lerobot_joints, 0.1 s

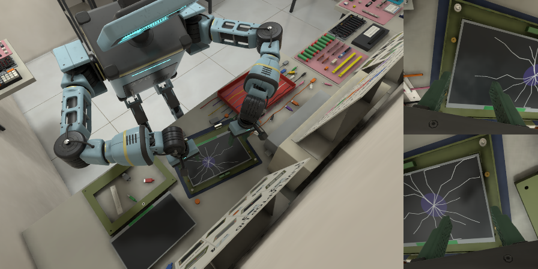R joints 121 24 -89 93 92 -81 75, 533 -49 60, 2 18 -98, -9 -98 -18, 60. L joints 132 38 -105 93 105 -74 47, 554 170 59, -2 -17 -98, -9 -98 17, 60. Torso joints 332. Base. Camera 899 -174 907, -45 24 -86, 52 86 -4
{"right_j1.pos": 121.4, "right_j2.pos": 24.3, "right_j3.pos": -88.8, "right_j4.pos": 93.4, "right_j5.pos": 92.0, "right_j6.pos": -81.1, "right_j7.pos": 74.5, "right_grip.pos": 54, "left_j1.pos": 132.5, "left_j2.pos": 37.9, "left_j3.pos": -104.6, "left_j4.pos": 93.2, "left_j5.pos": 104.8, "left_j6.pos": -74.2, "left_j7.pos": 47.0, "left_grip.pos": 54, "t1.pos": 331.6, "forward.pos": 0.0, "left.pos": 0.0, "turn_left.pos": 0.0}

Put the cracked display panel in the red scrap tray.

{"right_j1.pos": 119.8, "right_j2.pos": 24.3, "right_j3.pos": -89.5, "right_j4.pos": 93.4, "right_j5.pos": 90.6, "right_j6.pos": -79.9, "right_j7.pos": 73.9, "right_grip.pos": 54, "left_j1.pos": 130.8, "left_j2.pos": 37.8, "left_j3.pos": -105.0, "left_j4.pos": 93.2, "left_j5.pos": 103.5, "left_j6.pos": -72.9, "left_j7.pos": 47.1, "left_grip.pos": 54, "t1.pos": 331.5, "forward.pos": 0.1, "left.pos": -0.1, "turn_left.pos": 0.0}
